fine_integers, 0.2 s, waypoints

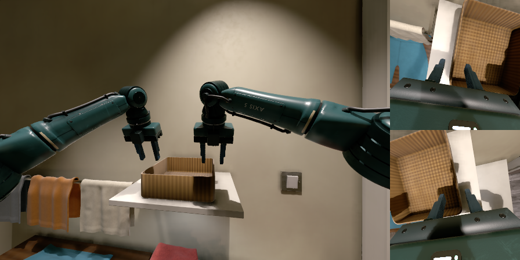R 543 -57 552, 42 -3 -91, -13 -99 -2, 47. L 584 162 554, 41 -9 -91, -17 -99 2, 47. Base. Head 0 0. Camera 120 0 648, 100 0 0, 0 -100 0
54340,-5712,55233,30578,-2069,6717,4698,58382,16172,55350,30036,-2470,6599,4686,0,0,0,0,13

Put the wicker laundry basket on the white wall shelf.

50881,-5062,55430,30577,-2081,6701,5025,54913,16836,55614,30040,-2469,6583,5159,-4,-18,3,-3,39
